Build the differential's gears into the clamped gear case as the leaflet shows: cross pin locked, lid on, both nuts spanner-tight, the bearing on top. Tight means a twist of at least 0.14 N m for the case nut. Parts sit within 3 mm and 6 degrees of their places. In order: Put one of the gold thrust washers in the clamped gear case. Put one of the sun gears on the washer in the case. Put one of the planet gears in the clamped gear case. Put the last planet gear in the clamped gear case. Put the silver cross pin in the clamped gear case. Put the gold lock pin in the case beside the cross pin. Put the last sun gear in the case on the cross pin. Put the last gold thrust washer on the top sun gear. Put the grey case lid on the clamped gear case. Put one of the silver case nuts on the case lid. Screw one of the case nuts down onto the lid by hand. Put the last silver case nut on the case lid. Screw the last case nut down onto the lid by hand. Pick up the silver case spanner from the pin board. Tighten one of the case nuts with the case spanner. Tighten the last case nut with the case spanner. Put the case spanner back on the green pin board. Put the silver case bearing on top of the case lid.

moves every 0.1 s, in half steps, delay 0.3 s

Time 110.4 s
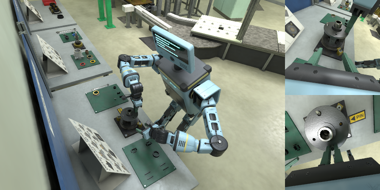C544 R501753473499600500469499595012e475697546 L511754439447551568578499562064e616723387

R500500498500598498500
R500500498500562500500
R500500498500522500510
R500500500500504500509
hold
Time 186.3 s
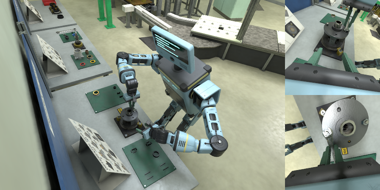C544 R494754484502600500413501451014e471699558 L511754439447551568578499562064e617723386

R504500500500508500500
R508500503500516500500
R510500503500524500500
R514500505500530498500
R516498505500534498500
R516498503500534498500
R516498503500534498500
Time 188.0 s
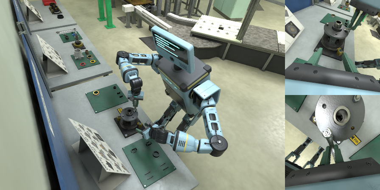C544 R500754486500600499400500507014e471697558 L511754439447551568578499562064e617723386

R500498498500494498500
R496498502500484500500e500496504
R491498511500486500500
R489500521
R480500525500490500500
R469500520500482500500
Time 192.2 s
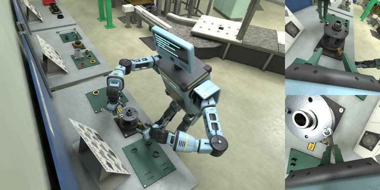C544 R465754464501600502466502406014e477703539 L511754439447551568578499562064e617723387

R506500500
hold
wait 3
R502500504500506500500
R504500506500516500500
R505500510502524500500e497488510
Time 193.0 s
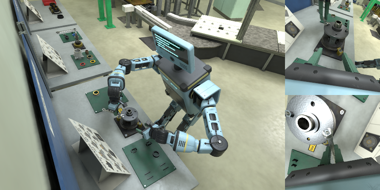C544 R467753464501600502466502406014e477703540 L511754439447551568578499562064e617723387

R507500513502530500500e495492512
R509500513500532500500e493498516
R509500513500532498500
R511500513500534498500
R511500513500534498500
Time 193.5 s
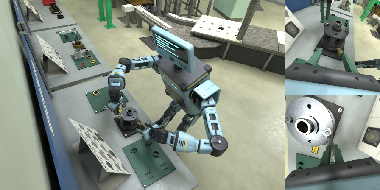C544 R468753466501600502451502413014e476702542 L511754439447551568578499562064e617723387

R511500511500532498500
R511500511500530498500
R511500509500526498500
R510500507500518498500
R506500504500510498500
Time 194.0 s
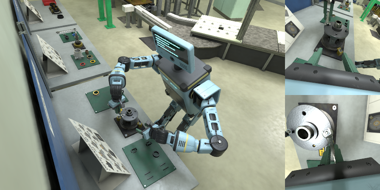C544 R469753469501600501428501430014e475702545 L511754439447551568578499562064e617723387

hold
hold
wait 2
R500498500502492500500
R494498498504482504500
R486498503504484504500
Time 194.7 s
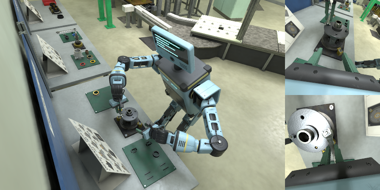C544 R471754470501600501420501439014e474701547 L511754439447551568578499562064e617723387

R479500511
R477500515
R481498513
R489488507
R496480506500502500500
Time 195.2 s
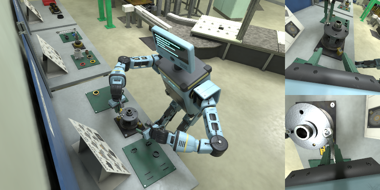C544 R468753470499600503426501433014e474701546 L511754439447551568578499562064e617723387

R487478521500512500500
R475482542500522500500
R466498560498532500500
R459516567500536500500
R457524571500538500500
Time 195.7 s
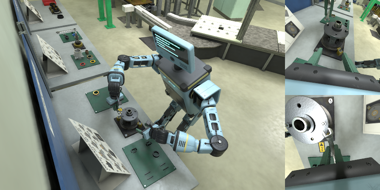C544 R464750474499600503424501435014e473700549 L511754439447551568578499562064e617723387

R457524573500538500500e487504569
R459524573500538500500
R459522571500538500500
R459524571500538500500
R457524569500538500500
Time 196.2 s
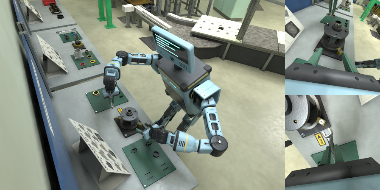C544 R454754492500600502407500463014e469701567 L511754439447551568578499562064e617723387

R459524571500538500500
R459524571500536500500
R459522571500536500500
R457522573500538502500
R457524573500540502500
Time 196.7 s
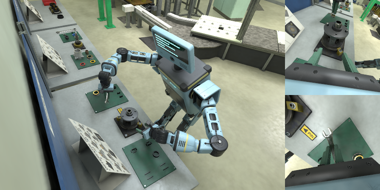C544 R443760511500600502400500499014e468705584 L511754439447551568578499562064e617723387

R459524571500538500500
R457524571500538500500e511506543
R457524571500538500500e511504539
R457522571500538500500e510506533
R459522571500536500500
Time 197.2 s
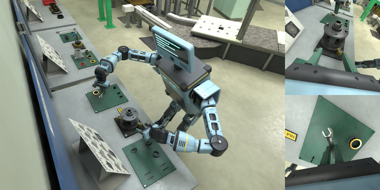C544 R431767531500600501406500534014e470708597 L511754439447551568578499562064e617723387

R459524571500536502500
R457526571500538502500
R457528571498538500500
R459530567498536500500
R468538554500528502500
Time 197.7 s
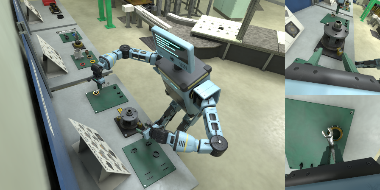C544 R420773550500600501424500565014e473711606 L511754439447551568578499562064e617723387

R480542537502520502500
R491534517
R496520504500502500500
R500506500
hold
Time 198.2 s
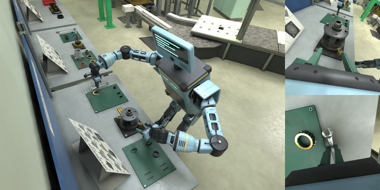C544 R411783566500600500446500584014e474715609 L511754439447551568578499562064e617723387

hold
hold
R500500500500500500510
R500500500500500500508
hold
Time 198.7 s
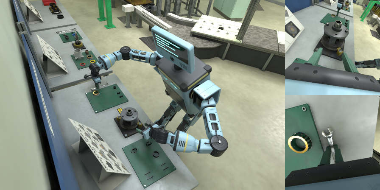C544 R410785567500600500447500585014e474716609 L511754439447551568578499562064e617723387

hold
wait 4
R500470494498502506504
R501442488493504512516
R501444478489506519500
R504468472486508527513
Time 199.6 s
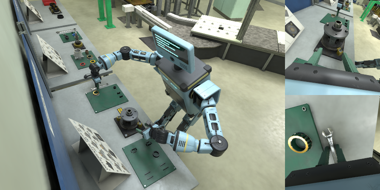C544 R410785567500600500447500585022e474716609 L511754439447551568578499562064e617723387

R502484466484508533500
R502490466484508533510e520496535
R502494466484508531500
R504496466484508533504
R504498470484508533500
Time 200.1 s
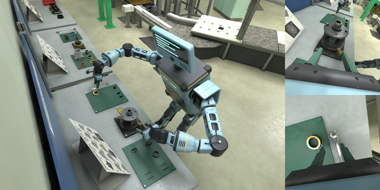C544 R411775561479597491452498588050e478713619 L511754439447551568578499562064e617723387

R504496468484508533503
R504494468484508533500
R504496468484508531505
R504494468484508531500
R504494470484508531500
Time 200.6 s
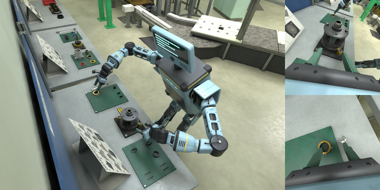C544 R411773552449584480460497592067e483714626 L511754439447551568578499562064e617723387

R503496482489506519500
hold
hold
hold
hold
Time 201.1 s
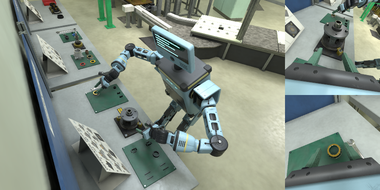C544 R412772545428565475467500594072e484718627 L511754439447551568578499562064e617723387

R492524497
R484546495e487510481
R488548495
R494532500
R500518502
hold
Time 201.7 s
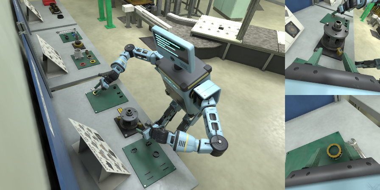C544 R411777544428564475467500594072e483719625 L511754439447551568578499562064e617723387

hold
R500500500502500500460
R500500500500500500460
R500500500500500500460
R500500500500500500490
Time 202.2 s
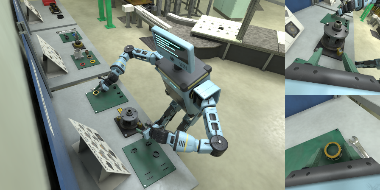C544 R410782544428564475467500594072e482721624 L511754439447551568578499562064e617723387

R500500500500500500490
R500500500500500500490
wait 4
R500492500
R502482496
R515464483500498500500
R534452466500496500500
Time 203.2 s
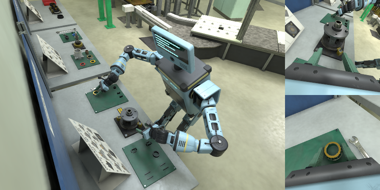C544 R410782544428564475467500594058e482721624 L511754439447551568578499562064e617723387

R554452447500494500500
R564460434500492500500e485490479
R571466429500492500500e480488469
R569466428500492500500e478492464
R571466429500492500500e477494460
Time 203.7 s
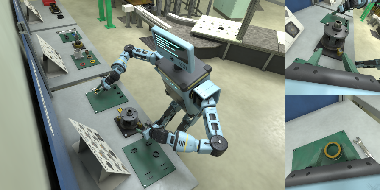C544 R417773537428564473464500593058e481719623 L511754439447551568578499562064e617723387

R569466430500492500500e475492452
R571464429500492500500e474490444
R569466430500492498500e476492438
R571466429502492498500e474490432
R571466431500492500500e477486426
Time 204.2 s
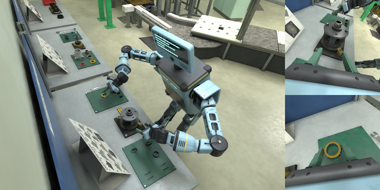C544 R436763518431564468457500590058e475716612 L511754439447551568578499562064e617723387

R571466431500492500500e481486421
R569464430500492500500e485482417
R569466430500492500500e490482411
R571468431500492498500e494482411
R569466430500492498500e500480410
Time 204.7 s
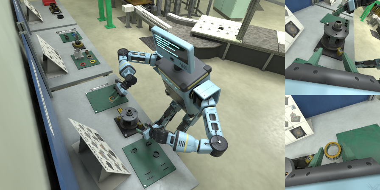C544 R455754499434565463451499587058e469713593 L511754439447551568578499562064e617723387

R571468431500490500500e506480408
R573474429500490500500e512486405
R571480431500492500500e518486407
R562490438500492500500
R547496453500494500500
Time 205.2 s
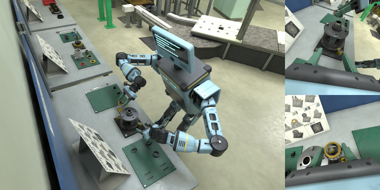C544 R474745480437565458444499583058e468708569 L511754439447551568578499562064e617723387

R526500474
hold
hold
hold
hold
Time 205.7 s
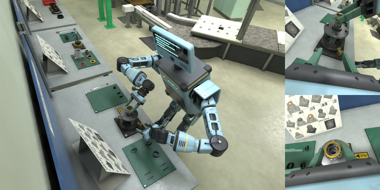C544 R489742466439566455440499580058e472706550 L511754439447551568578499562064e617723387

hold
R498504498
R496508498498500502500
R496510498
R498510500
R500508500
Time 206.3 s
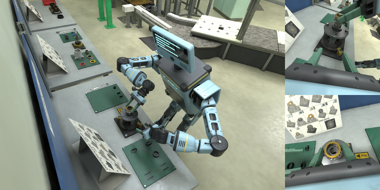C544 R488743465439566455440499580058e472707550 L511754439447551568578499562064e617723387

R500510500
R500512500
R500516502
R500518500
R500518500
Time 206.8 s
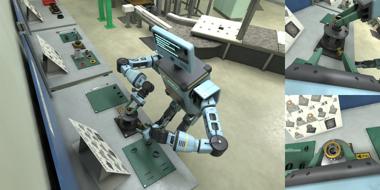C544 R488745465439565454440499580058e472708550 L511754439447551568578499562064e617723387

hold
R498502500
hold
hold
R500502500500500500512
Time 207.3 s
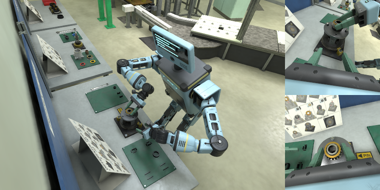C544 R488749465439565454440499580058e472711550 L511754439447551568578499562064e617723387

hold
hold
R500500500
hold
hold
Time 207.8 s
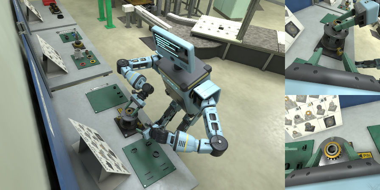C544 R488750465439564454440499580070e472711550 L511754439447551568578499562064e617723387

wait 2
R500478500
R500456504e500468504
R497448522
R493452544
R488458565
R485466577
R487472581
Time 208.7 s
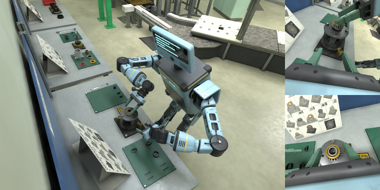C544 R488742467439564454440499580070e472706552 L511754439447551568578499562064e617723387

R487472577e493484580
R490476561e498484564
R493484544e501488546
R494494524e500498526
Re501496508
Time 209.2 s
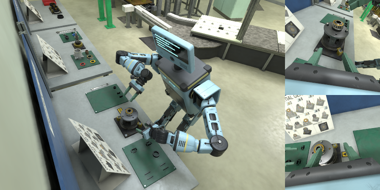C544 R484733487439565454439500580070e468702572 L511754439447551568578499562064e617723387

hold
hold
hold
hold
hold
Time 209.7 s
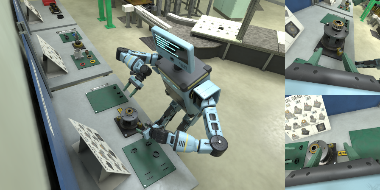C544 R483731493439565454439500580070e468700579 L511754439447551568578499562064e617723387

hold
hold
hold
hold
hold
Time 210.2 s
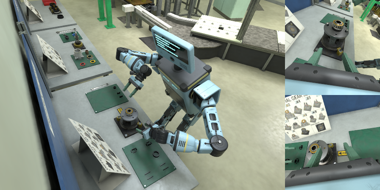C544 R483731493439565454440499580070e468700579 L511754439447551568578499562064e617723387

hold
hold
hold
hold
hold
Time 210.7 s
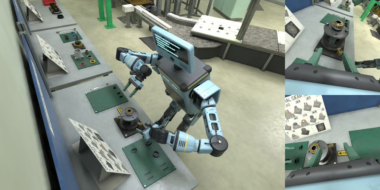C544 R483731493439565454440499580070e468700579 L511754439447551568578499562064e617723387

done
